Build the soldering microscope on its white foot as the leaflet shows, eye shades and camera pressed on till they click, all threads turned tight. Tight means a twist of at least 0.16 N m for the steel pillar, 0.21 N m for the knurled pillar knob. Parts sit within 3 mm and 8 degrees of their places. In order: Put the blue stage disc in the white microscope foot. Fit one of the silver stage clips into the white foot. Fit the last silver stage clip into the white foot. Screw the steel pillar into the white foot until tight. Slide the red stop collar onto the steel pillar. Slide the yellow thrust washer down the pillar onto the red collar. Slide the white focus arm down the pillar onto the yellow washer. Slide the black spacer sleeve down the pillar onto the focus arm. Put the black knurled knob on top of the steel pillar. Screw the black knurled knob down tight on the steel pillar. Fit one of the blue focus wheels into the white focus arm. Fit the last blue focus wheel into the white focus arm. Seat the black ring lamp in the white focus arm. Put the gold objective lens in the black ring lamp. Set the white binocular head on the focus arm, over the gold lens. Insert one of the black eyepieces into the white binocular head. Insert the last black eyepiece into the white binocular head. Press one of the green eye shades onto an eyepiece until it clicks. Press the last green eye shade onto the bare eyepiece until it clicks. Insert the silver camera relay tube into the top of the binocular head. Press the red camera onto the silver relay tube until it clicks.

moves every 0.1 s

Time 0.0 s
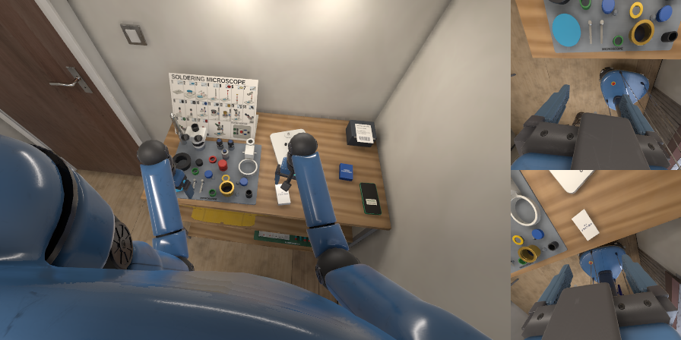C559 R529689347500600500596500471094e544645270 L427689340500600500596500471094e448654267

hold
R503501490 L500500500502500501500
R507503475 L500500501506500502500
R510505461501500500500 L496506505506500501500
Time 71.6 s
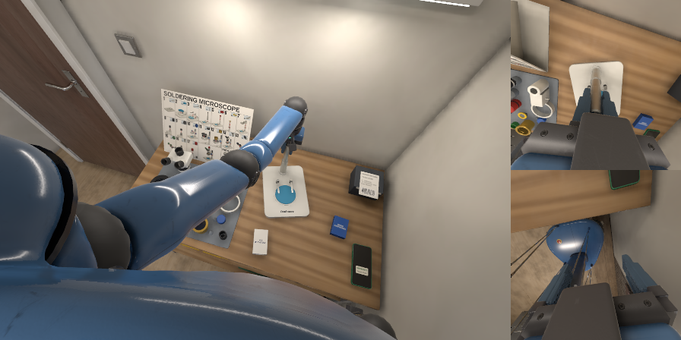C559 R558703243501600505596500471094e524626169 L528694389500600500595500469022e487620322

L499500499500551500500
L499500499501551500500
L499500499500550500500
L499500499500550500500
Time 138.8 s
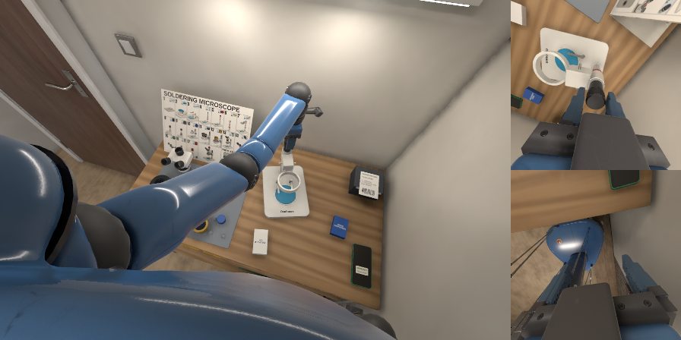C559 R558703243501600505596500471094e524626170 L528680388500600500483500599041e486622321

L500499500500449500500
L500500500500449500500
L500500500500461500500
L499500500500482500500
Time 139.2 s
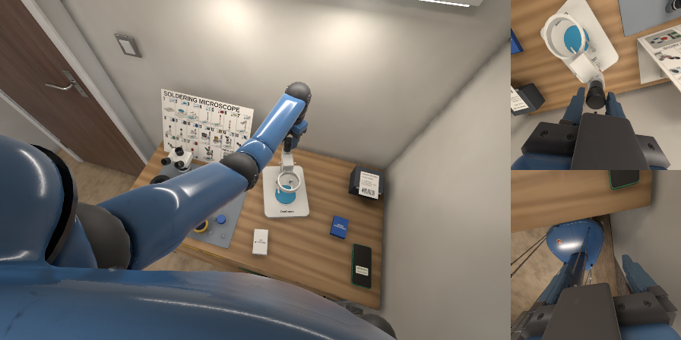C559 R558703243501600505596500471094e524626170 L528680389500600500427501569041e486622321

hold
hold
L500499500500500500482
hold
hold
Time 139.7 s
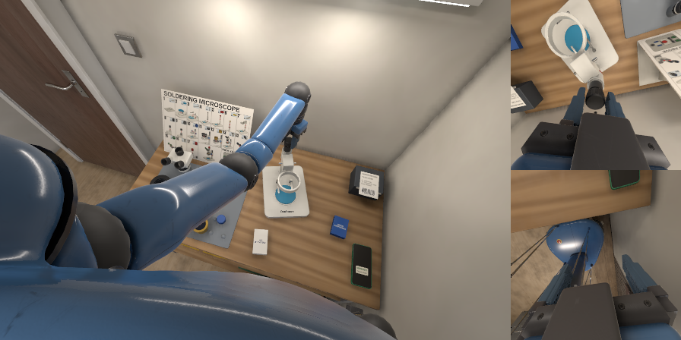C559 R558703243501600505596500471094e524626170 L528680389500600499426501568032e486622321

hold
L500500500
hold
L500500500500512500500
L500500500500533500500
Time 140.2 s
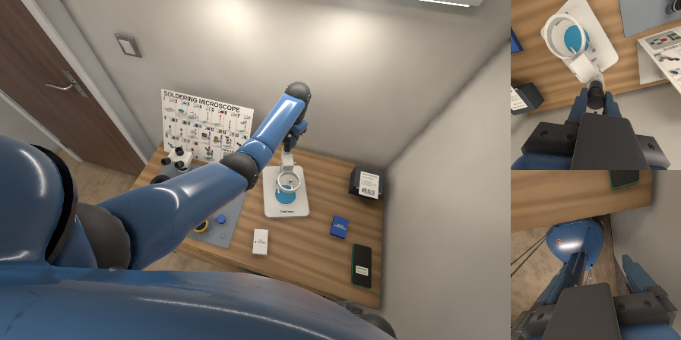C559 R558703243501600505596500471094e524626170 L528680389500600500432500573031e486622321

L500500500500547500500
L500500500500550500500
L500500500500550500500
L500500500500551499500
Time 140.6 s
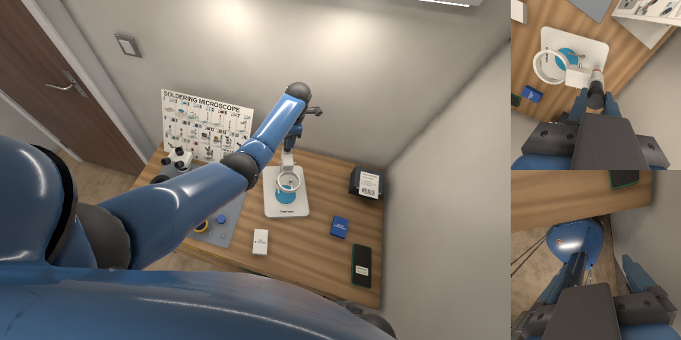C559 R558703243501600505596500471094e524626170 L528680389500600500500500600031e486622321

L500500500500551499500
L500500500500551500500
L500500500500551499500
L500500500500550499500
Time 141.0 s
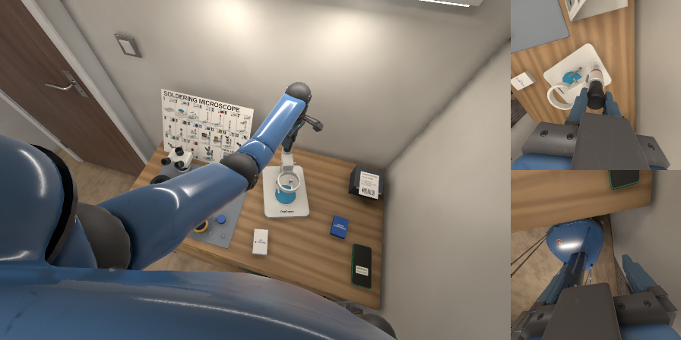C559 R558703243501600505596500471094e524626170 L528680389500600500571500571031e486622321

L500500500500551499500
L500500500500551499500
L501500500500550499500
L501500500500551499500
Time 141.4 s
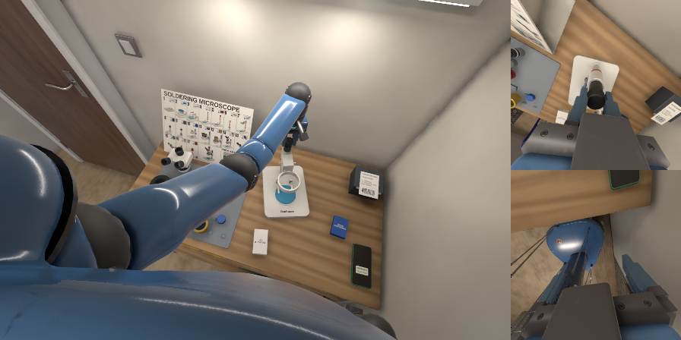C559 R558703243501600505596500471094e524626170 L528681389500600500600500500031e486622320

L500500500500551499500
L500500500500551500500
L501500500499551500500
L500500500499550500500
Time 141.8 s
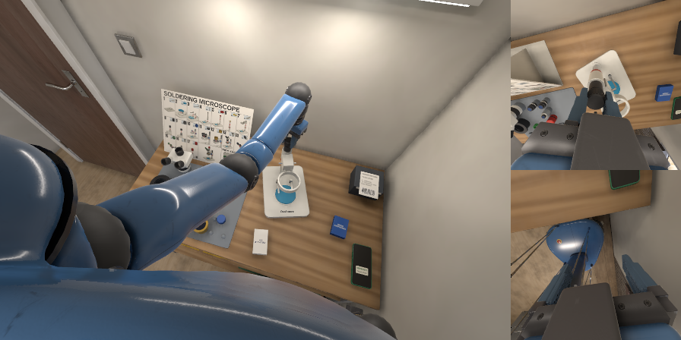C559 R558703243501600505596500471094e524626170 L528681389500600500570500429031e486622321

L500500500500551499500
L500500500499551500500
L501500500499551500500
L501500500500551500500
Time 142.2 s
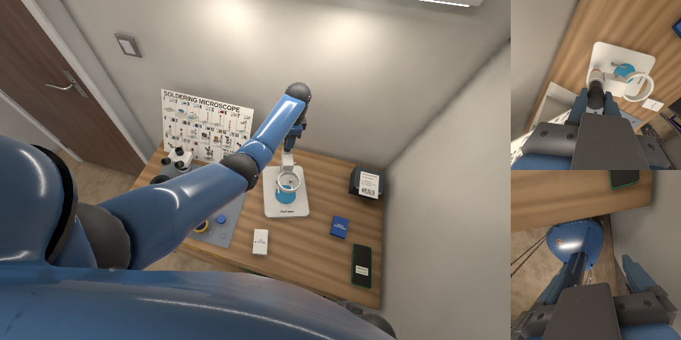C559 R558703243501600505596500471094e524626170 L528681389500600500499500400031e486622321

L500500500500550500500
L500500500499550500500
L500500500499551500500
L500500500500551500500
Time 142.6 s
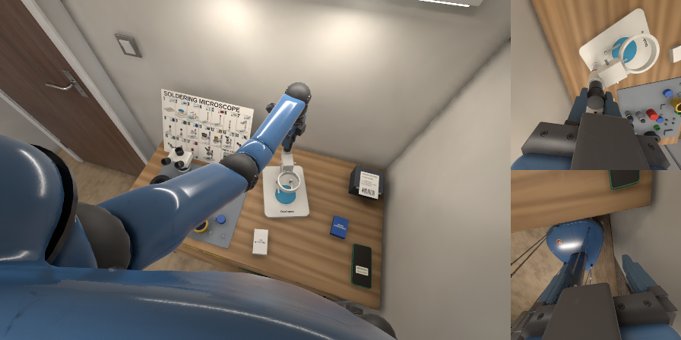C559 R558703243501600505596500471094e524626170 L528681389500600500429500429031e486622321

L500500500500551500500
L500500500500551500500
L500500500500551500500
L500500500500551500500
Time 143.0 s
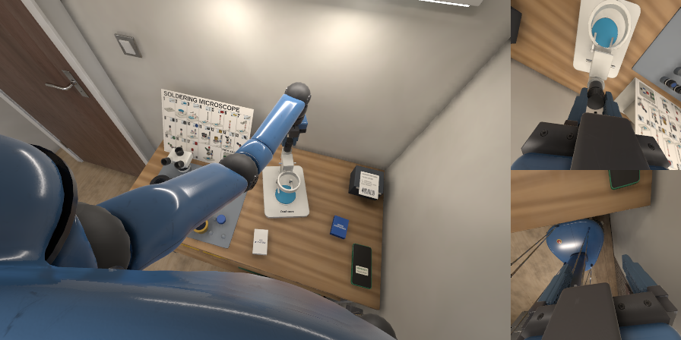C559 R558703243501600505596500471094e524626170 L528681389500600500400500501031e486622320

L500500500500539500500
L500500500500518500500
hold
hold
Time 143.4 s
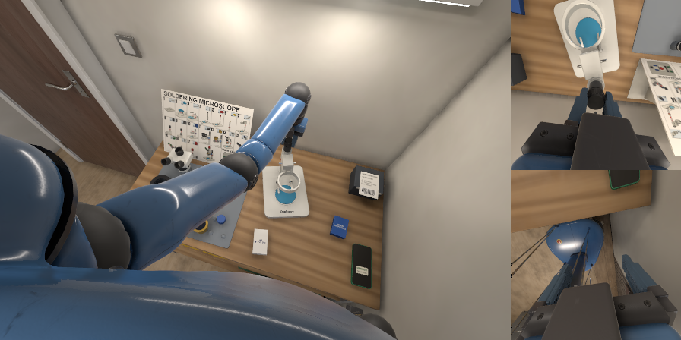C559 R558703243501600505596500471094e524626170 L528681389500600500407500536031e486622321

L500500500500500500510
hold
hold
hold
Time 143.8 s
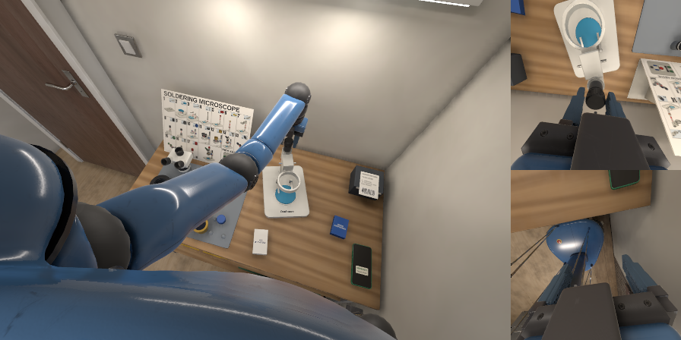C559 R558703243501600505596500471094e524626170 L528681389500600500407500536041e486622320

L500500500500496500500
L500500500500478500500
L500499500500459500500
L500499499500451500500
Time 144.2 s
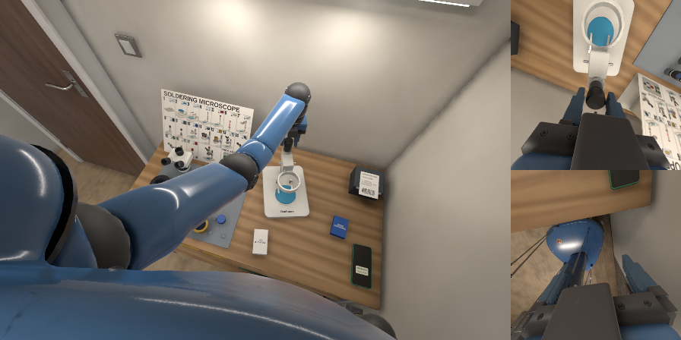C559 R558703243501600505596500471094e524626170 L528681389500600500400500493041e486622321

L500500499500449500500
L500500500500449500500
L500500500500449500500
L500500500500449500500
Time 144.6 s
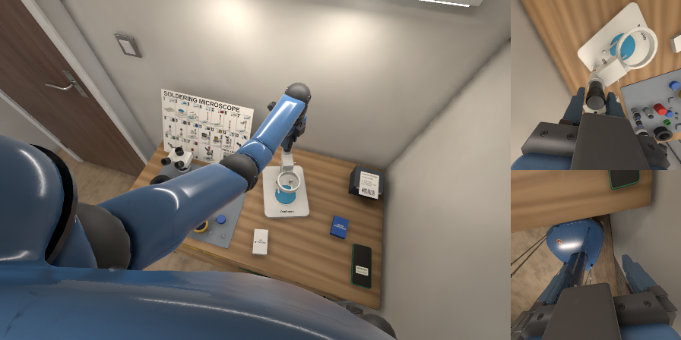C559 R558703243501600505596500471094e524626170 L528681388500600500435500424041e486622320

L500500500499450500500
L500499500499450500500
L500499500500449500500
L500500500500449500500
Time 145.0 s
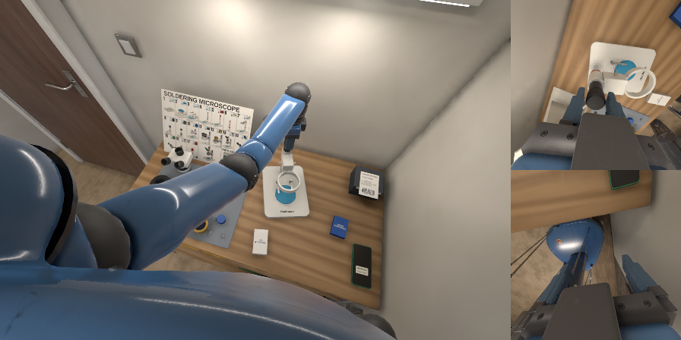C559 R558703243501600505596500471094e524626170 L528681388500600500507500400041e486622320

L500500500500449500500
L500499500500449500500
L500500499500450500500
L500500500499450500500
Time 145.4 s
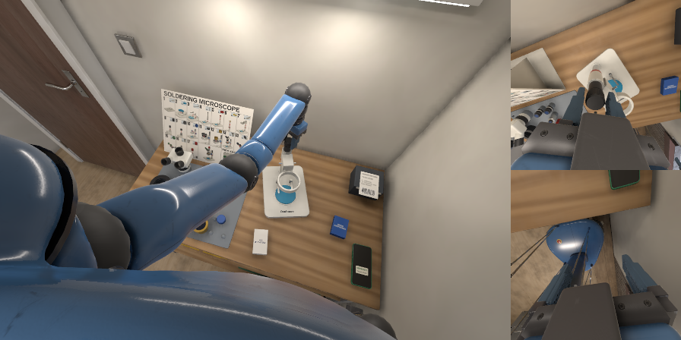C559 R558703243501600505596500471094e524626170 L528681388500600500576500434041e486622320

L500500500499449500500
L500499500500449500500
L500500499500449500500
L500500500500449500500
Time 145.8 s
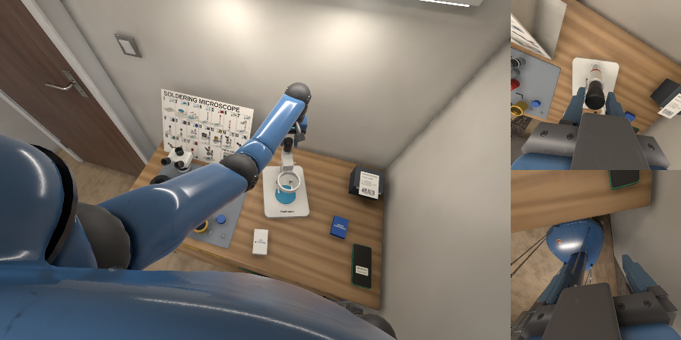C559 R558703243501600505596500471094e524626170 L528681388500600500600500508041e486622320

L500500500500450500500
L500499500500450500500
L500499500500449500500
L500500500500449500500
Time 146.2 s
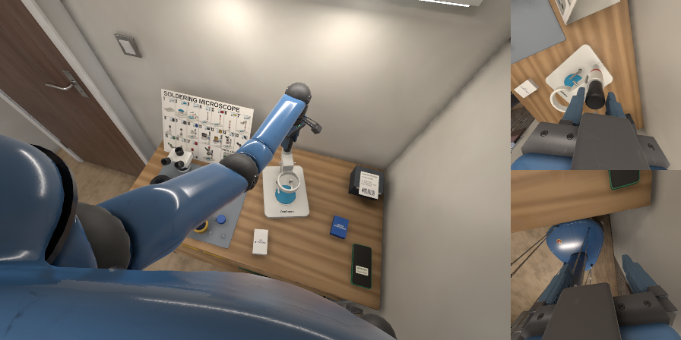C559 R558703243501600505596500471094e524626170 L528681389500600500565500576041e486622320

L500500500500449500500
L500500500500449500500
L500499500500449500500
L499499500500450500500
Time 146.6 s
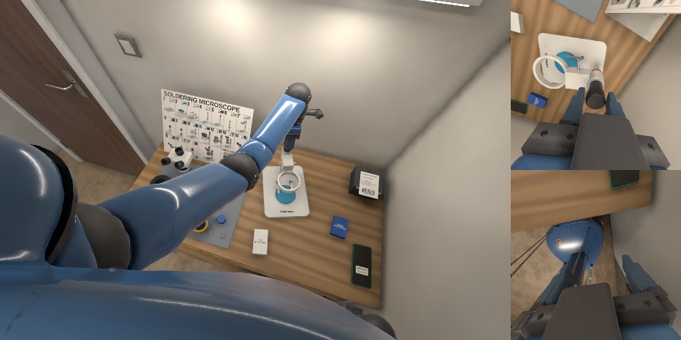C559 R558703243501600505596500471094e524626170 L528681389500600500492500600041e486622320

L499500500500450500500
L500500500500449500500
L500500500500452500500
L500500500500471500500
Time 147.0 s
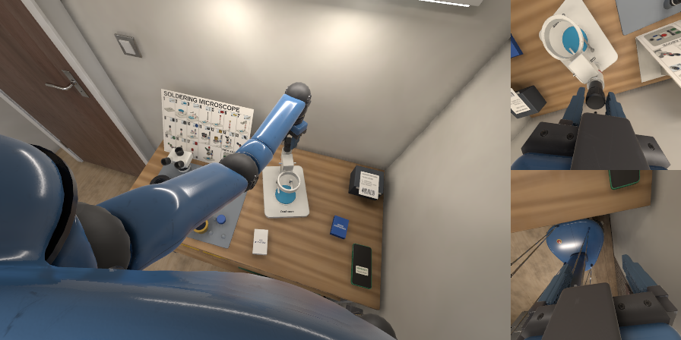C559 R558703243501600505596500471094e524626170 L528681389500600500428500570041e486622321

hold
L500499500500499500500
L500499500500500500481
hold
hold
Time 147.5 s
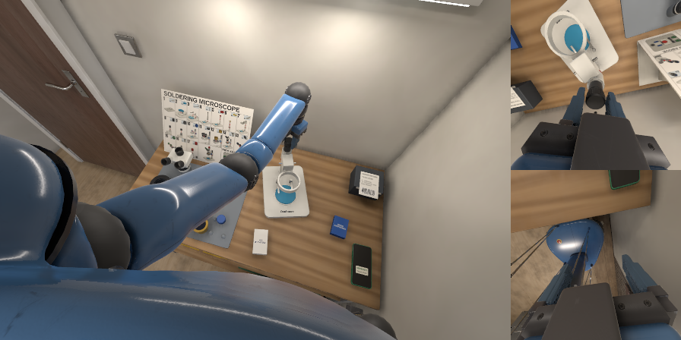C559 R558703243501600505596500471094e524626170 L528681389500600500426500567034e486622321

hold
L500500499500504500500
L500500499500522500500
L500500500500541500500
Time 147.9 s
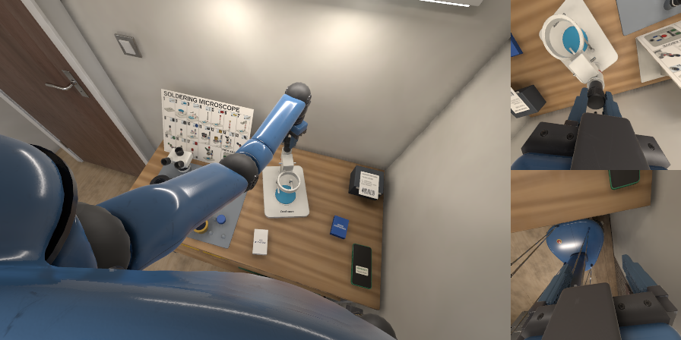C559 R558703243501600505596500471094e524626169 L528681388500600500437500578031e486622320

L500500500500549500500
L500500500500550500500
L500500500500551500500
L500500500500551500500
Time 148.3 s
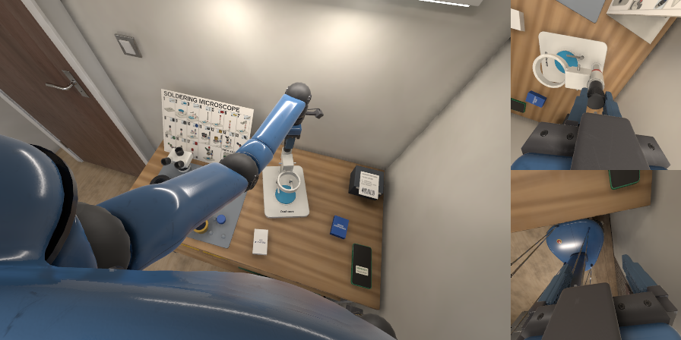C559 R558703243501600505596500471094e524626170 L528681389500600500509500600031e486622321

L500500500500551500500
L500500500500551500500
L500500500500551500500
L500500500500551500500
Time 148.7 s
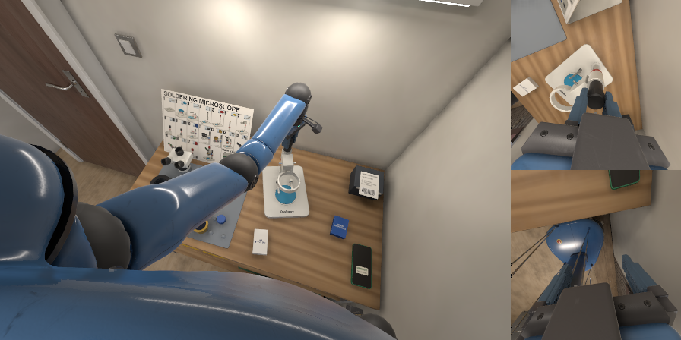C559 R558703243501600505596500471094e524626170 L528681388500600500577500564031e486622320

L500500500500550500500
L500500500500550500500
L500500501500551500500
L500500501500551500500
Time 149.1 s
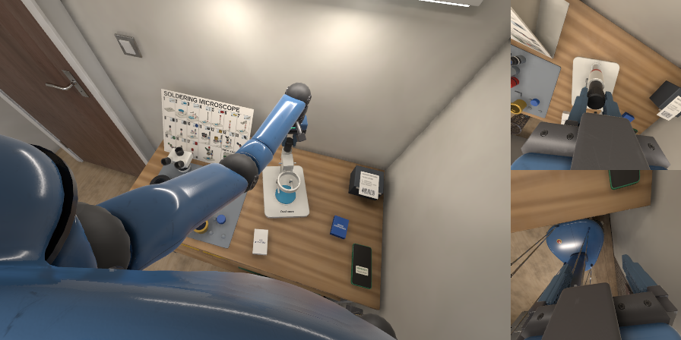C559 R558703243501600505596500471094e524626170 L528681388500600500600500491031e486622320

L500500500500551500500
L500500500500551500500
L501500500500551500500
L501500500500550500500
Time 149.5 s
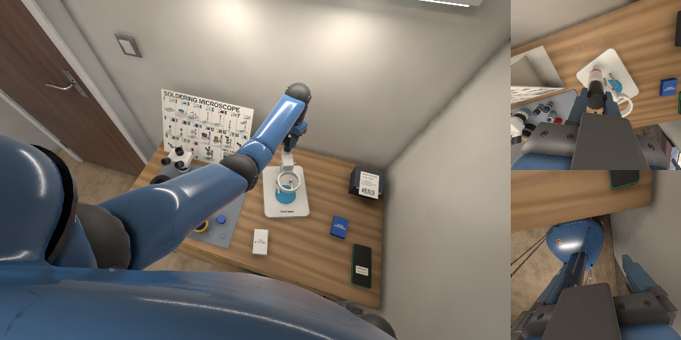C559 R558703243501600505596500471094e524626170 L528681388500600500564500423031e486622320

L501500500500551500500
L501500500500551500500
L501500500500551500500
L501500500500551500500
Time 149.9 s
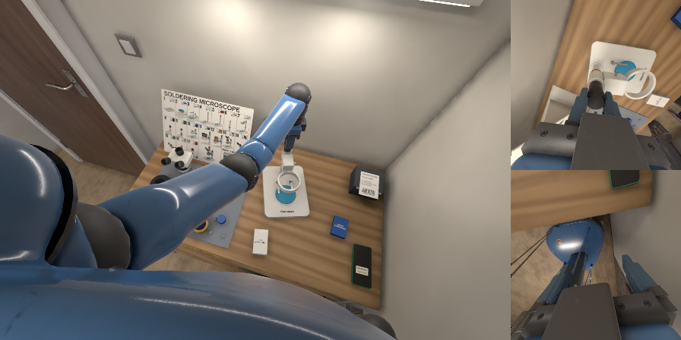C559 R558703243501600505596500471094e524626170 L528681389500600500490500400031e486622320

L501500500500550500500
L501500500500551500500
L501500500500551500500
L501500500500551500500
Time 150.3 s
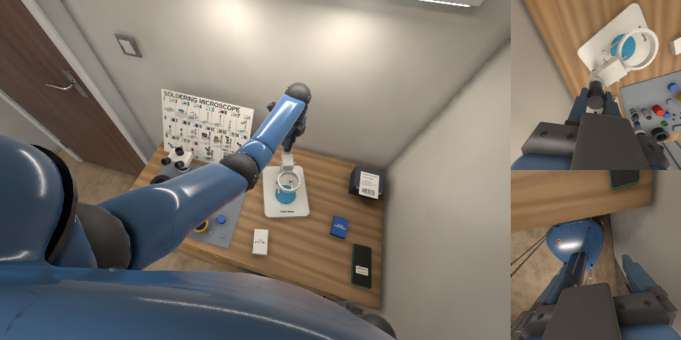C559 R558703243501600505596500471094e524626170 L528681389500600500423500436031e486622321

L501500499500551500500
L500500499500550500500
L500500499500551500500
L500500499500547500500
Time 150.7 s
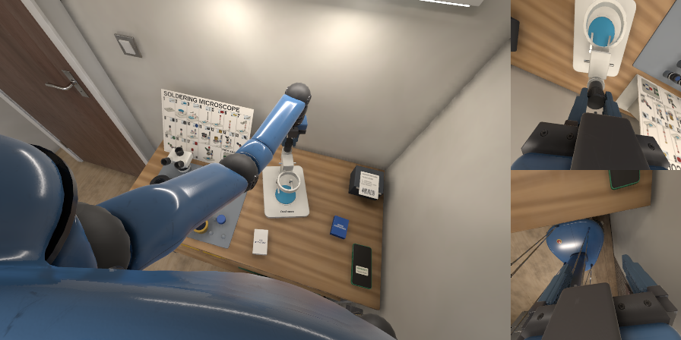C559 R558703243501600505596500471094e524626169 L528681388500600500400500510031e486622320

L500500499500529500500
hold
hold
L500500500500500500500
hold
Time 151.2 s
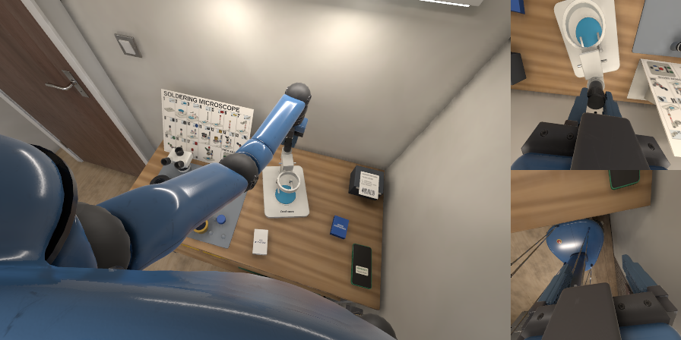C559 R558703243501600505596500471094e524626170 L528681389500600500406500535031e486622320

hold
L500500499500500500510
hold
hold
hold
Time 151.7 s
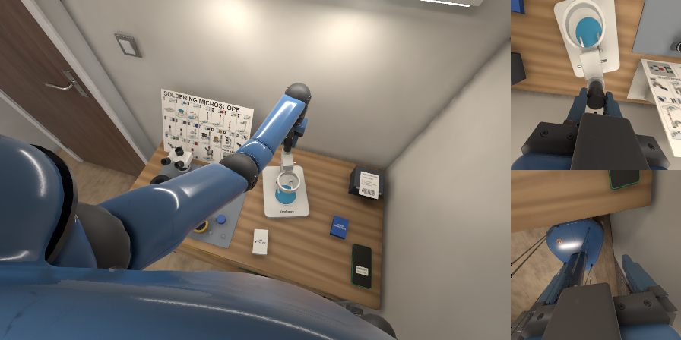C559 R558703243501600505596500471094e524626169 L528681388500600500406500535040e486622320

hold
hold
L500500501500496500500
L500500501500478500500
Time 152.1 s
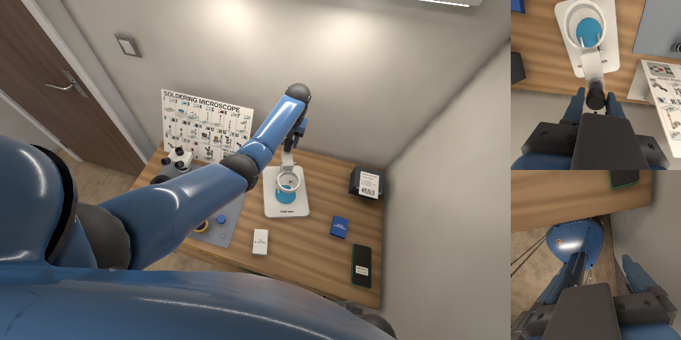C559 R558703243501600505596500471094e524626170 L528681388500600500405500533041e486622320

L500499500500459500500
L500499500500451500500
L500500500500450500500
L500500500500449500500
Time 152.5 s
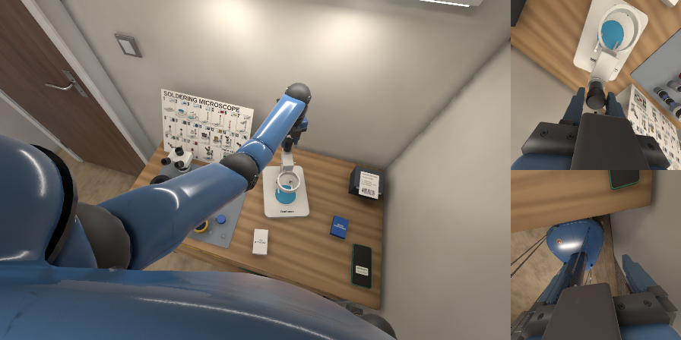C559 R558703243501600505596500471094e524626170 L528681389500600500407500464041e486622320

L500500500500449500500
L500500500500449500500
L500500500500449500500
L500499499500449500500
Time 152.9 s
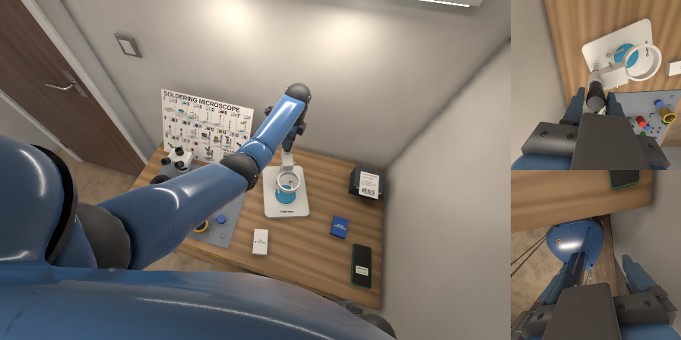C559 R558703243501600505596500471094e524626170 L528681389500600500460500408041e486622320

L500499499500450500500
L500500500499450500500
L500500500499449500500
L500499500500449500500
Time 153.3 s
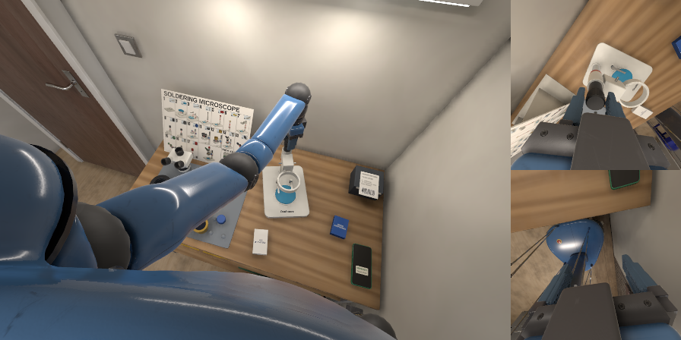C559 R558703243501600505596500471094e524626170 L528681389500600500536500407041e486622321

L500500500500449500500
L500500500500449500500
L499499500500450500500
L500500500500450500500
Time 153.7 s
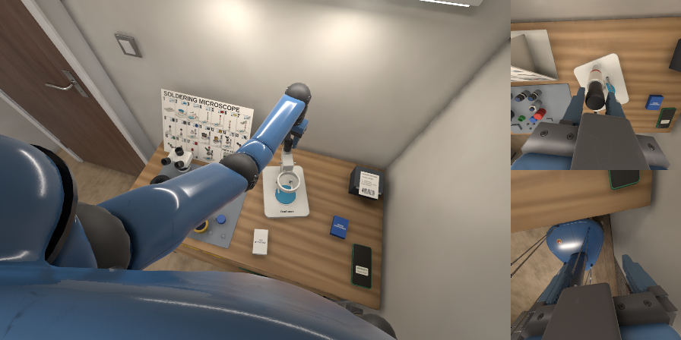C559 R558703243501600505596500471094e524626170 L528681389500600500591500460041e486622320

L500500500500449500500
L500499500500449500500
L500500500500450500500
L500500500500449500500
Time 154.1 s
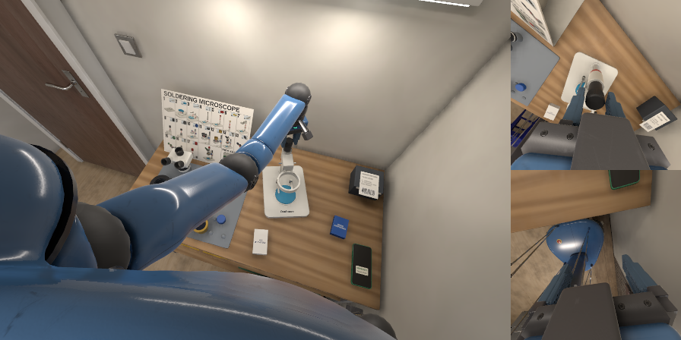C559 R558703243501600505596500471094e524626170 L528681389500600500593500536041e486622320

L500500499500449500500
L500500499500450500500
L500500500500450500500
L500499500500449500500
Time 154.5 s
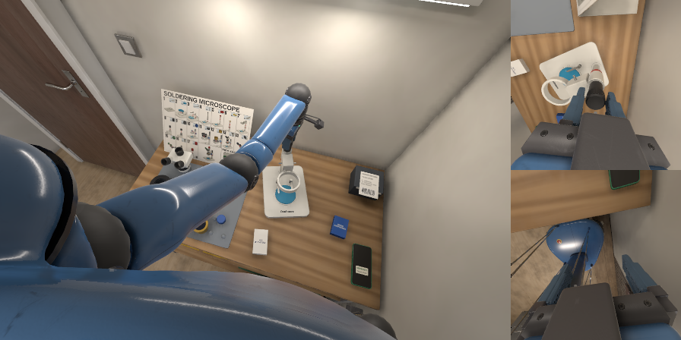C559 R558703243501600505596500471094e524626170 L528681388500600500541500591041e486622320

L500499500500449500500
L500500500500450500500
L500500500500449500500
L500500500500449500500
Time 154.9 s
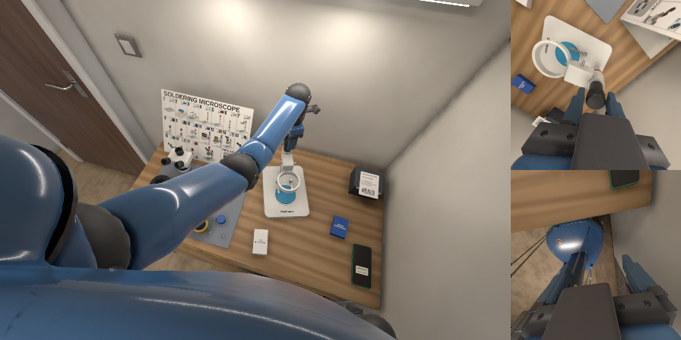C559 R558703243501600505596500471094e524626170 L528681388500600500464500593041e486622321

L500500500500453500500
L499499500500471500500
hold
L500500500500499500500
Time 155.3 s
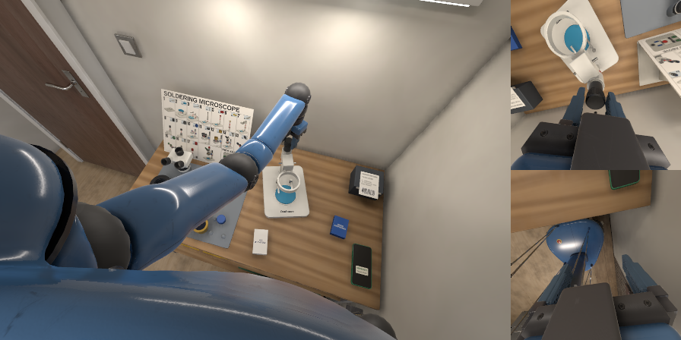C559 R558703243501600505596500471094e524626170 L528681389500600500426500568041e486622321

L500500500500500500482
hold
hold
hold
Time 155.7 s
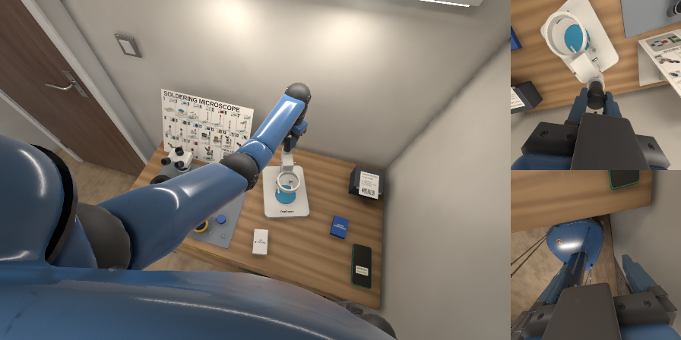C559 R558703243501600505596500471094e524626170 L528681389500600500426500568031e486622321

hold
L500500500
L500500500500504500500
L500500500500522500500
L500500500500541500500
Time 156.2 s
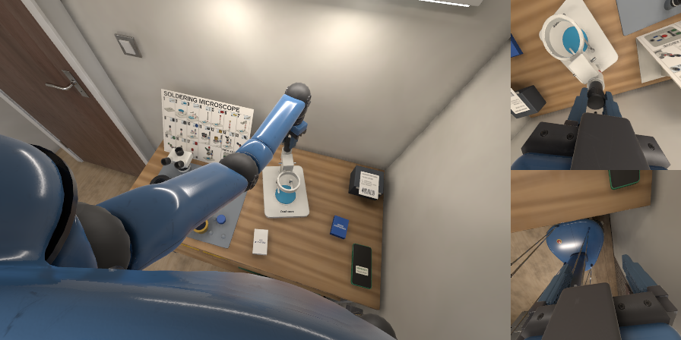C559 R558703243501600505596500471094e524626170 L528681389500600500437500578031e486622321

L500500500500549500500
L500500500500551500500
L500500500500551500500
L500500500500550500500
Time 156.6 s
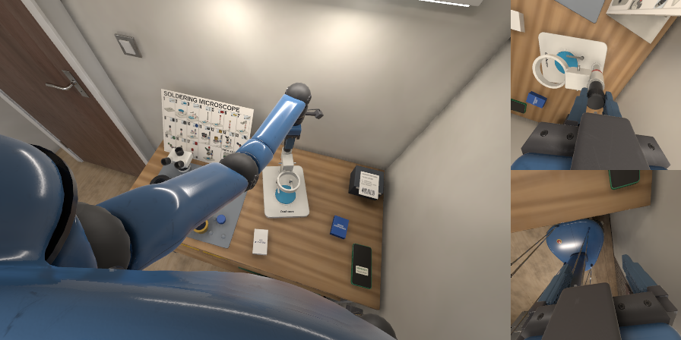C559 R558703243501600505596500471094e524626170 L528681389500600500509500600031e486622321

L500500500500551499500
L500500500500551499500
L500500500500550500500
L500500500500550499500
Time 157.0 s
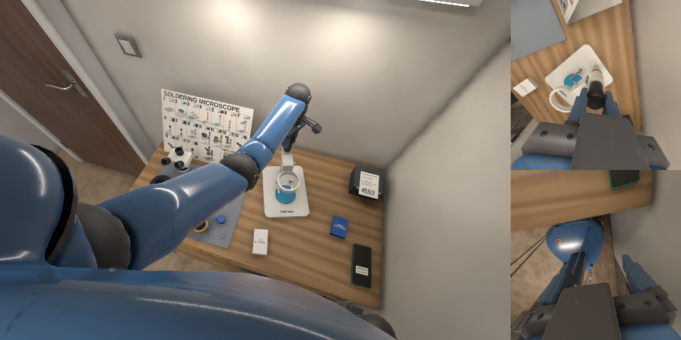C559 R558703243501600505596500471094e524626170 L528681388500600500577500564031e486622321

L500500500500551499500
L500500500500551500500
L500500500500551499500
L500500500500551499500
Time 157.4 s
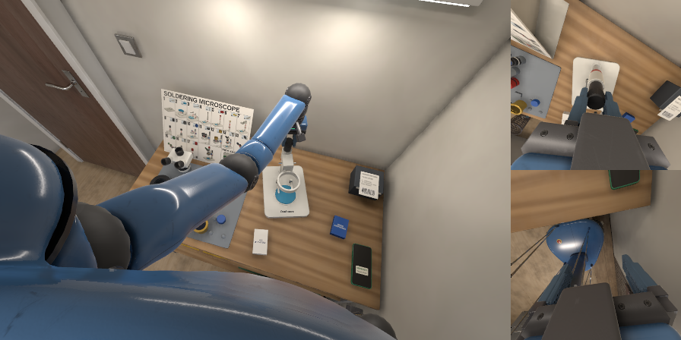C559 R558703243501600505596500471094e524626170 L528681388500600500600500490031e486622320

L501500500500551500500
L501500500500551500500
L500500500499550499500
L500500500499551500500
